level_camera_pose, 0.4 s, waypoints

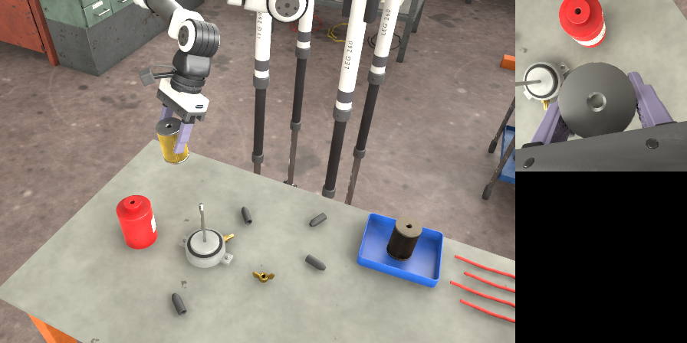R -176 596 731, -31 91 -26, -65 0 76, 55. Camera 808, 1 68 73, 100 -2 0
R456649433469591474435500576055

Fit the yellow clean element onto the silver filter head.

R472645402483588456407500537046
